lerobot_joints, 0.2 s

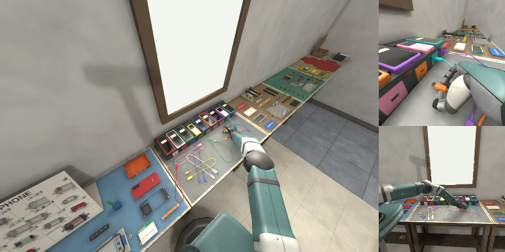R joints -42 82 51 -4 53, 628 564 -2, -3 62 -78, 100 4 -1, 10, tips 16 28 106, 18 63 108, 7 43 74. Torso joints 698. Base. Head 52 50. Camera -14 232 826, 40 51 -77, 79 -62 0
{"j1.pos": -42.2, "j2.pos": 82.5, "j3.pos": 51.0, "j4.pos": -4.4, "j5.pos": 53.3, "grip.pos": 11, "thumb_x.pos": 15.8, "thumb_y.pos": 28.1, "thumb_z.pos": 106.2, "index_x.pos": 18.1, "index_y.pos": 63.4, "index_z.pos": 107.8, "middle_x.pos": 6.6, "middle_y.pos": 43.4, "middle_z.pos": 74.3, "t1.pos": 697.9, "forward.pos": 0.0, "left.pos": 0.0, "turn_left.pos": 0.0, "pan.pos": 52.0, "tilt.pos": 50.0}

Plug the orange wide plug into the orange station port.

{"j1.pos": -42.1, "j2.pos": 83.6, "j3.pos": 49.9, "j4.pos": -4.5, "j5.pos": 53.2, "grip.pos": 10, "thumb_x.pos": 13.8, "thumb_y.pos": 29.1, "thumb_z.pos": 106.2, "index_x.pos": 18.1, "index_y.pos": 63.8, "index_z.pos": 107.9, "middle_x.pos": 6.6, "middle_y.pos": 43.2, "middle_z.pos": 74.0, "t1.pos": 697.4, "forward.pos": 0.2, "left.pos": 0.0, "turn_left.pos": 0.0, "pan.pos": 52.0, "tilt.pos": 50.0}
